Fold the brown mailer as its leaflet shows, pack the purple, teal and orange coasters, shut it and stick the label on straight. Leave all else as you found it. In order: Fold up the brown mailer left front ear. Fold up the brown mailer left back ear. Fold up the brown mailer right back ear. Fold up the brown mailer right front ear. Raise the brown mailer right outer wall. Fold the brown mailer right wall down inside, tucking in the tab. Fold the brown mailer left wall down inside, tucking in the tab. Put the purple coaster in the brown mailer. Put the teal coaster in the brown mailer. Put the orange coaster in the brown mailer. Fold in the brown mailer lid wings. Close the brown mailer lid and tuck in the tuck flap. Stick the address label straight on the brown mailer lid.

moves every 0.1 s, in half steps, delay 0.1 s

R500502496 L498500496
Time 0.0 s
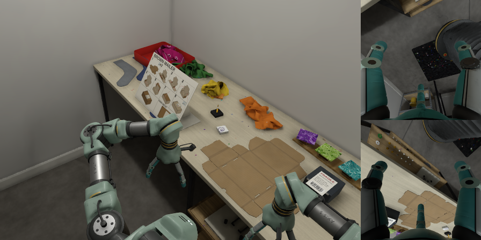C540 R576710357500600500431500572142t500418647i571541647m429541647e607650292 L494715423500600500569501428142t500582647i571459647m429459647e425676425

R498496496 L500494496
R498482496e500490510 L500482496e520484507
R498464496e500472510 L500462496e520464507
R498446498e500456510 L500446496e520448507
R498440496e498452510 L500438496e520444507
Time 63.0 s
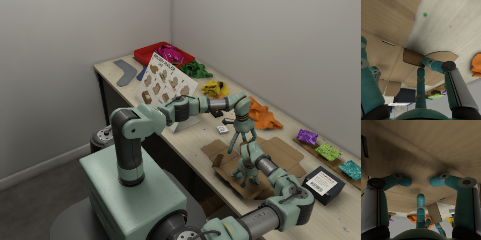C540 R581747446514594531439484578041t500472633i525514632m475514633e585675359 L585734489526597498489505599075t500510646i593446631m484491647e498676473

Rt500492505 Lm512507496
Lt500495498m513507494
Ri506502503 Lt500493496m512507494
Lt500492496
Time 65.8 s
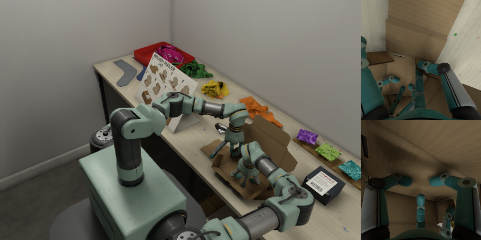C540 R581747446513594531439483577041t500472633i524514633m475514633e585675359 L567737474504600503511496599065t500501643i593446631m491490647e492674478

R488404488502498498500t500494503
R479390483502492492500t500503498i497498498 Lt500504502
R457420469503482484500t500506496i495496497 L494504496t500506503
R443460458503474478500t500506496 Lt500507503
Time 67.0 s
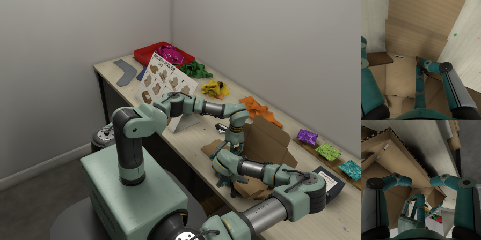C540 R559732430529586542411508546041t500471633i525514633m475514633e586656357 L567738475504600504511496599065t500507645i593446631m495494645e492674478

hold
R498500498
hold
hold
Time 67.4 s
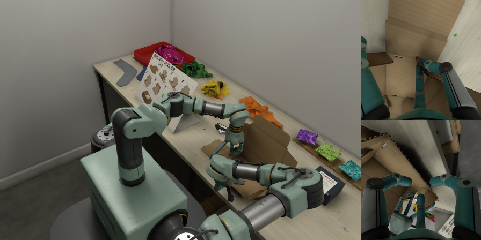C540 R556733428531584544410512541041t500471633i525514633m475514633e585655359 L567738475504600504511496599065t500507646i593446631m495494645e492674478

hold
R498502496
R498502494
hold
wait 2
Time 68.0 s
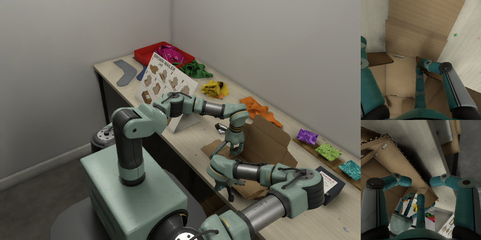C540 R556733427531584544410512541041t500471633i525514633m475514633e585655359 L567738475504600504511496599065t500507646i593446631m495494645e492674478

R502514504t500505500i496498500m504498500
R506524510t500506500i496497500
R508534514500502500500i496497500m504498500
R508534514t500503500i496497500m504498500
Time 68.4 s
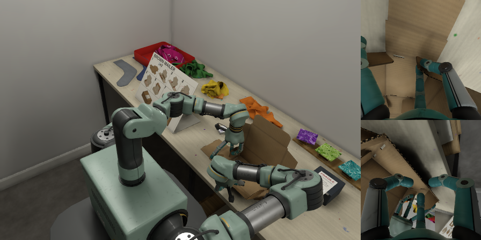C540 R557735428531584544410512541035t500475633i522513633m478513633e585656359 L567738475504600504511496599066t500507646i593446631m495494645e492674478

R508536514t500503500i495497500m504498500
R506532514i495498500m504498500
R504524508t500503500i495498500m504498500
R500512502500502500500t500503500i495497500m504497500
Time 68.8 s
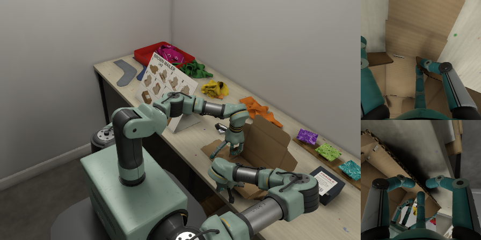C540 R559741431531584544410512542025t500479633i517510633m482510633e585662360 L567738475504600504511496599065t500507646i593446631m495494645e492674478

R498504498t500504500i495497500m504497500
Rt500504500i495497500m504497500
Rt500504500i495497500m505498500
Rt500504500i498498500m505498500
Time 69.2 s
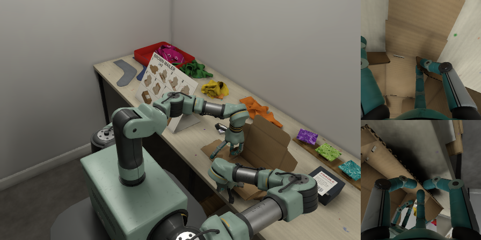C540 R559742432531584543410511543014t500483633i512507633m487507633e585663361 L567738475504600504511496599065t500507646i593446631m495494645e492674478

Rt500505500i500500499m505498500
Rt500505500m505497500
Rt500506499m504497500
Rt500506499m505497500
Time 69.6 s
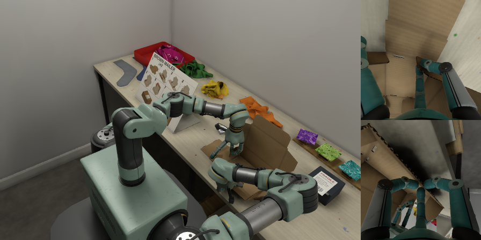C540 R559742432532584543410512543009t500486633i512507634m492505633e585663361 L567738475504600504511496599065t500507646i593446631m495494645e492674478

Rt500506499m500500499
Rt500505500
Rt500501499m502499498
Rt500503497i493496495m507496496
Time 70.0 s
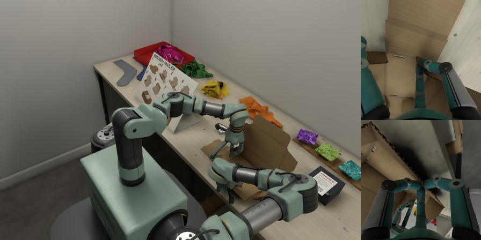C540 R559742432531584543410511543005t500492633i514508634m493504633e585663361 L567738475504600504511496599065t500507646i593446631m495494645e492674478

Rt500506495i489493492m511493493
Rt500508494i486492490m512492491
Rt500505496i491495494m508495494
R500500498t500504497i493497496m506497495
R506492504m507496495
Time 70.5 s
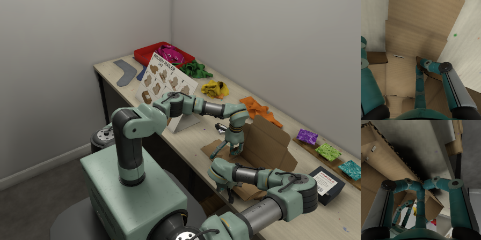C540 R559742432531584543410511543002t500492632i512506632m495502632e585663361 L567738475504600504511496599066t500507646i593446631m495494645e492674478

R514484508t500505496i492496495m508496494 L498504496500500502500
R522478515496500506500t500506496i491496494e504492490 L498504496498500502500
R523480517492498514500m509495493e506492486 L498506496498500504500
R523484519483498521500t500507495i490495493m510495492
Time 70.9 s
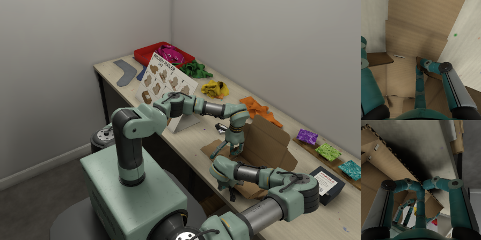C540 R561740433531585543410511543001t500492632i511505632m495502632e585661360 L567738475503600503511496599066t500507646i593446631m495494645e493674478

R521488517479496529500m511494492 L498506496498502504500
R518490515475496533500t500508494i489495492m511494491
R518492513475496535500 L498504494
R516496513475496535500 L498504494498500502500
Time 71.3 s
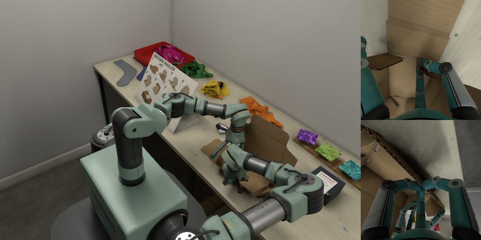C540 R565738436517593532408502540001t500492632i511505632m495502632e586659358 L567738475501600502511498599066t500507646i593446631m494494645e494674477

R516498513475496537500 L498504494498500504500
R516500513475496537500 L498504496
R514500512477496535500
R508504510483498525500i488495492
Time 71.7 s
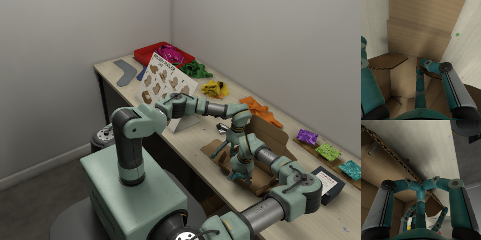C540 R567737437498598519408491539001t500492632i512505632m495502632e585660360 L567739474500600501511499599066t500507646i593446631m494494646e495673476

R500506506m511494491
R498508500
hold
hold
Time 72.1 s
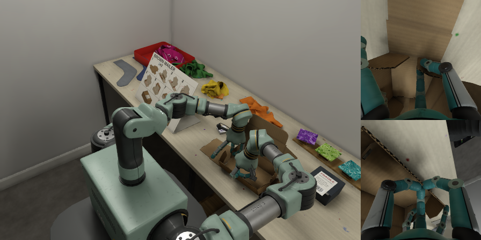C540 R568737438484598509410481539001t500492632i512505632m496502632e583662363 L568739475499600501511499599066t500507646i593446631m493495646e495673476

hold
R500508502 L496502500498488500500
R502510504 L496504504496476502500
R504510504 L498504504496464502500
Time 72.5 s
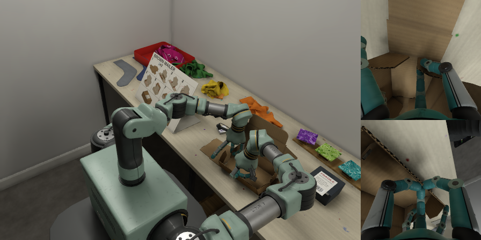C540 R568737438484598510410481539001t500492632i512505632m496502632e583662363 L568739475499600501507499600066t500507646i593446631m493495646e495673476

L500504500498462502500
L502504492500462502500
L504502486500462500500
L507502484498462500500
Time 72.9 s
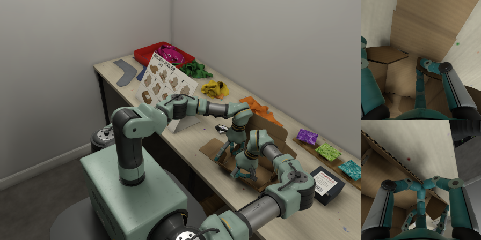C540 R569738439484598509410481539001t500493631i513505632m496503631e583662363 L568739476498600499485500599066t500507646i593446631m493494646e496674475

L507504482500464498500
R494504500 L505506484508474488500i497496501
L503506484519486479500i494491502e492534502
L498504488517492481500i492492504e492532502
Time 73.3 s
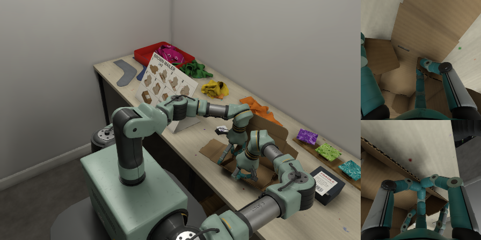C540 R570738439484598509410482540001t500493631i514500632m497503631e583662363 L569739474500600500469500595067t500507646i598451629m493494646e496676475

L500504490510494488500i487495508e502524492
Li485497509
Li487496508
hold
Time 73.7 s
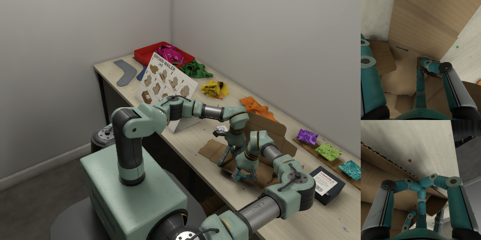C540 R569739439484598509410482540001t500493631i514498632m498504631e583663363 L569739474508599507468496595068t500507646i597449630m493495646e492678478

Rt500506496i487500492m509493493
Rt500501498i491503494m502496496 L502504490500496498500
Rt500490501i501508498m490504500 L502504492498500502500
Rt500483502i508512501m482509502 L502506494496502504500
Rt500483503i509514502m482509503 L502506496496504504500
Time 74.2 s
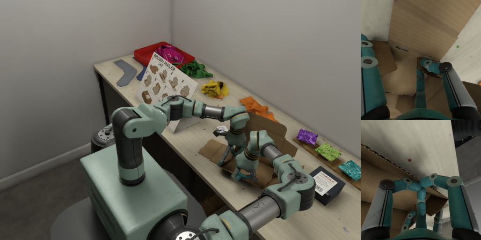C540 R569739439484598509410482539007t500489631i515498630m494504630e583663363 L569739474507600505470497595065t500507646i593449633m493495646e492678477

Ri509515502 L500504496496506504500i493495503
R494500500502498498500t500496500i506514502 L500504498496506504500i496495500
R494502498512494490500i503511501 L498504498496506506500t500493496i501496497m508509495
R494502494523490481500i498502501 L496506502496508506500i505498495m507509495
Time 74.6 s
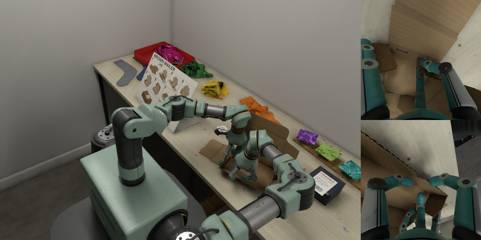C540 R569738439484598510410482539037t500474633i525514633m479512633e583663363 L570740474504600502475499597062t500506645i586445636m494494646e494677476

R492502490533486475500i497498500 L496506502496508508500t500494497i498499501
R492502490535486473500 L496506500496508508500
R492502492537484473500 L496504500496506506500
R492502494535484473500i499499500
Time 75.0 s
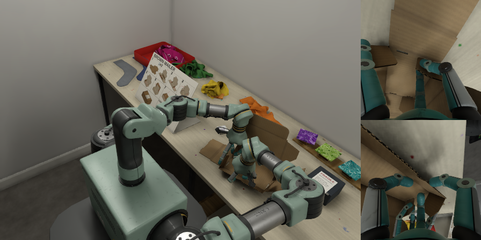C540 R568738439497596528405489528036t500474633i523514633m478513633e587662357 L569740475499600499479501598063t500506645i586444635m493494646e496676475

R492504494535484473500 L496506500
R490504494535486475500
R488504496533488481500
R484506499528488489500
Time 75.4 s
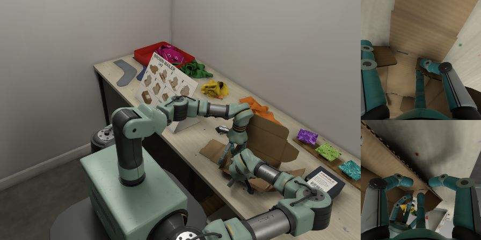C540 R568738439508587548402500518035t500474633i522513633m478513633e590664349 L569740475499600498480502598062t500506645i585444637m493494646e497676474

R480510507522490499500e505538484
R478512511516494507500e500536494
R484508509e498526502
hold
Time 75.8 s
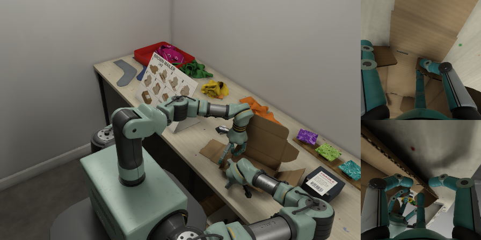C540 R565740441506580559401498513035t500474633i522513633m478513633e591670345 L569740475499600498480502598062t500506645i585444637m493494646e497676474

hold
R496502498500498500500
hold
hold
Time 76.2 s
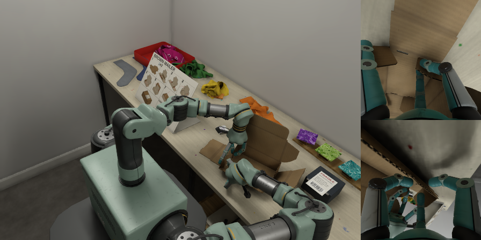C540 R564740441505580560401497513035t500474633i522513633m478513633e591671345 L569740475499600498480502598062t500506645i585444637m493494646e497676474

R502508498500502500500t500504500i496498500m504498500 L498506498500502500500
R504514500t500505500i495497500m505497500 L498506498500504500500
R504514500 L498506498500506500500
Rt500503500i495497500m505497500 L498506496500508502500
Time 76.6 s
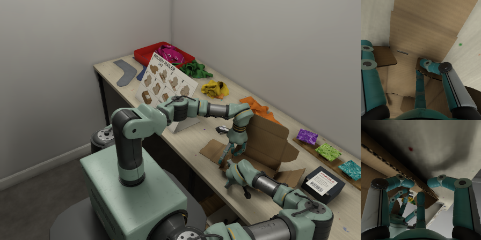C540 R565741441506580560401497513028t500478633i519511633m481511633e591672345 L569740475499600498481502598062t500506645i585444637m493494646e497676474

R498504498t500503500i495497500m505497500 L498508496500508502500
Rt500503500i495497500m505497500 L500508496498508502500
Rt500504500i495497500m505497500 L498508496498508500500
Rt500504500i495497500m505497500 L498508496
